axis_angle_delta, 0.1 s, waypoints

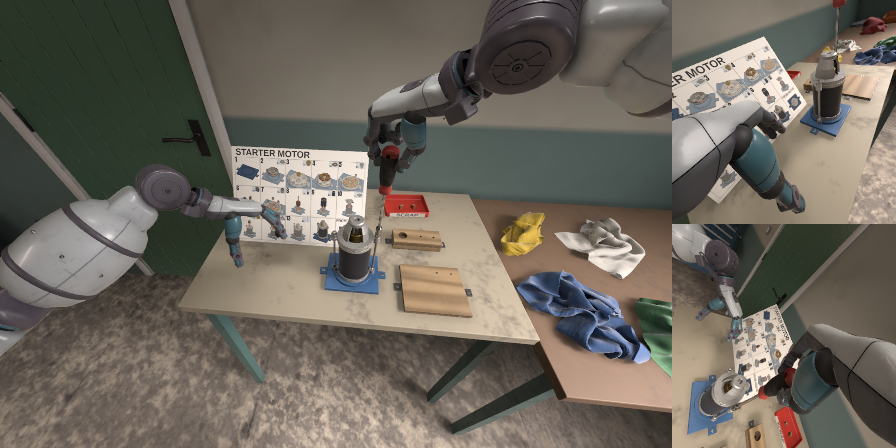R 643 -54 373, 23 -2 -97, 62 78 13, 11, tips 15 37 152, 29 80 155, 9 56 78. L 617 246 126, -18 -25 -95, -81 58 0, 111, tips 21 8 153, 34 -123 155, 9 -124 154. Base. Camera 204 9 611, 73 7 -68, 9 -100 0

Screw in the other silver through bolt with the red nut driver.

right position: 0.1 -0.1 -0.4; rotation: -0.81 0.12 0.57 0.5; gripper: 0.0; thumb: 1.0 3.1 -1.1; index: -0.1 -3.1 -1.2; middle: 0.0 0.0 0.0
left position: 0.2 -0.1 -0.1; rotation: -0.92 0.20 0.33 0.7; gripper: 11.2; thumb: 0.0 -0.1 0.0; index: 0.0 0.0 0.0; middle: 0.0 0.0 0.0
base: 0.0 0.0 0.0
